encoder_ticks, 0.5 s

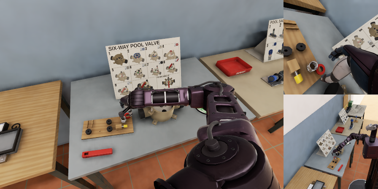R joints 40 60 -65 112 28 -61 64, 479 -236 885, 0 0 -100, 100 -6 0, 53, tips 13 7 105, 20 72 105, 5 72 105, -8 34 55, -18 33 50. Torso joints 737. Base. Camera 113 -51 1456, 53 -40 -75, -61 -79 0
2501,2728,1312,3317,2361,1359,2774,53,13,7,105,20,72,105,5,72,105,-8,34,55,-18,33,50,737,0,0,2048

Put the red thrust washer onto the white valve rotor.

2459,2698,1303,3259,2310,1409,2787,48,13,13,105,20,69,105,5,69,105,-8,33,55,-18,33,50,737,0,0,2048
